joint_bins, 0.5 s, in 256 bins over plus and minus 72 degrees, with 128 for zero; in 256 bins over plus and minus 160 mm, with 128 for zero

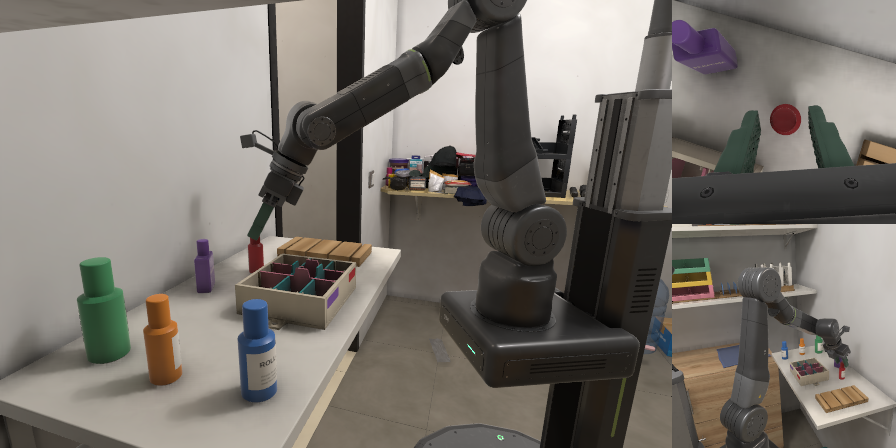R joints -5 23 96 -8 34 15, 585 -34 88, 47 -3 -88, -7 -100 0, 39. Torso joints 371. Camera 517 708 284, -11 -96 -25, -99 11 0

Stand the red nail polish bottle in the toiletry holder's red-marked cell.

128 130 128 128 127 128 1 128
